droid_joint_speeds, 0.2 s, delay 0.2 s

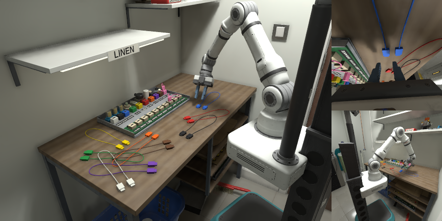R joints 12 37 107 -148 -62 34, 518 9 61, -22 53 -82, -93 -38 0, 31. Torso joints 471. Base. Camera -374 918 651, 71 -53 -47, -61 -79 -4

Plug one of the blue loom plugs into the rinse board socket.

[0.00, 0.00, 0.00, 0.00, 0.00, 0.00, 0.72, 0.000, 0.000, 0.000, 0.00]
